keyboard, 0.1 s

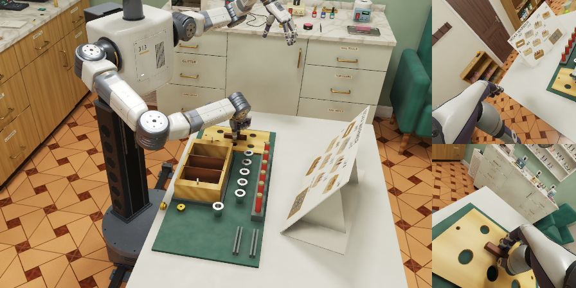R 91 915 1342, 0 100 0, 18 0 98, 11, tips 15 33 125, 24 58 126, 6 58 126, -10 40 66, -21 39 60. L 254 617 1590, 0 100 0, -78 0 62, 96, tips 15 12 123, 21 -106 124, 4 -106 125, -13 -107 122, -28 -104 102. Base. Camera 1810, 1 58 81, 100 -2 0

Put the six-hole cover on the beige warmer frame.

R> r4 x11 thumb 0 3 -2 index 0 -1 -1 middle 0 -2 -1
